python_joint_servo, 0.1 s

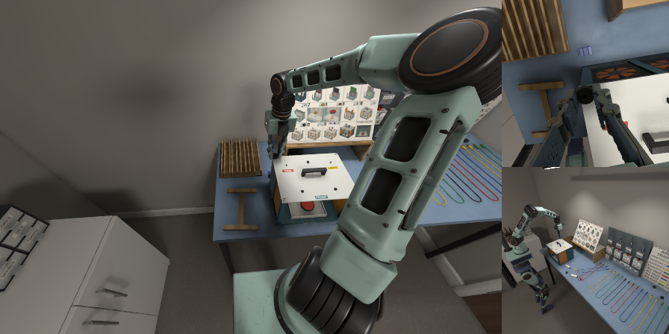R joints 44 39 59 102 -37 61 23, 514 -10 215, 0 0 -100, 10 -100 0, 23. Torso joints 434. Base. Head -5 49. Camera -3 129 728, 66 -5 -75, -8 -100 0
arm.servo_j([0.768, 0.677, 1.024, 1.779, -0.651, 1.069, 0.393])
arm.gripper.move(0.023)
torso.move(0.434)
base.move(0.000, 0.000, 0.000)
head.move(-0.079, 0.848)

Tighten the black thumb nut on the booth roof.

arm.servo_j([0.708, 0.628, 0.923, 1.778, -0.573, 1.029, 0.796])
arm.gripper.move(0.013)
head.move(-0.076, 0.846)
